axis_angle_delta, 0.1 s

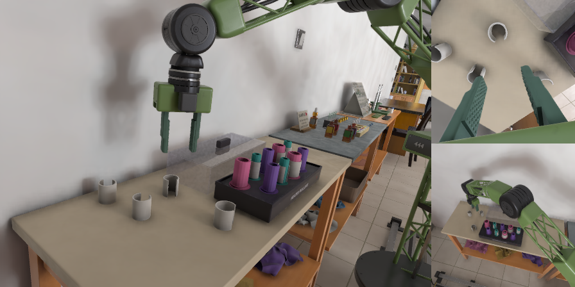R 1116 92 133, 0 0 -100, -100 -9 0, 51. Base. Camera 1233 663 332, -31 -90 -29, -95 29 11

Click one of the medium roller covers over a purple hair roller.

position: 0.0 0.0 0.0
base: 3.9 2.8 -0.4
